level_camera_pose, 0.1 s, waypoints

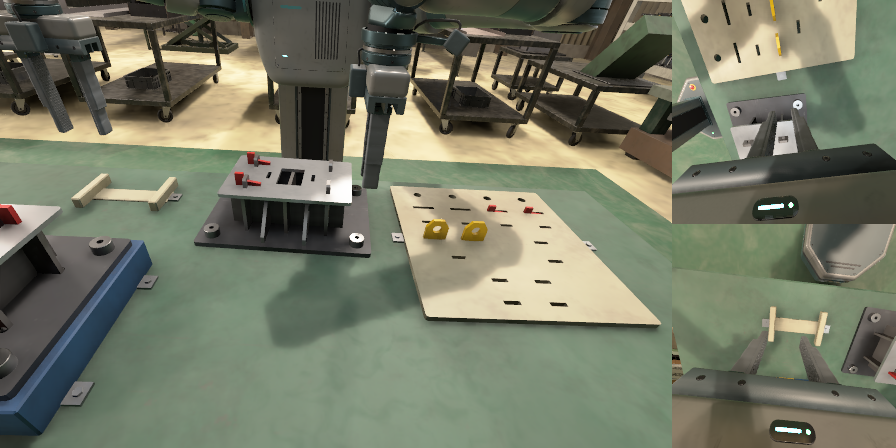R -433 225 561, 0 100 0, 100 0 -4, 60. L 69 242 464, 0 100 0, -1 0 -100, 28. Camera 358, 4 60 80, 100 -6 0
R392556390500600500600500496060 L517560366500600500499500400028

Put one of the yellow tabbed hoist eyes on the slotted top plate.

R392556390501600500600499496060 L540567364500600501497501400028
